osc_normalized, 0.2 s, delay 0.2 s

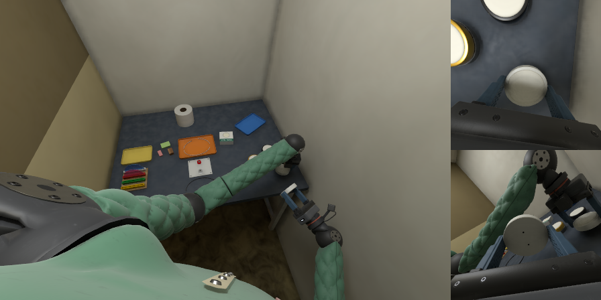R 585 -34 148, 49 86 16, 80 -37 -47, 77. L 772 22 43, 10 4 -99, 35 -94 0, 74. Camera 129 32 870, 58 28 -77, 44 -90 0

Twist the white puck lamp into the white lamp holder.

[0.180, 0.139, 0.042, 0.079, 0.023, 0.045, -0.15, 0.026, 0.133, 0.114, -0.183, 0.072, -0.014, -0.09]
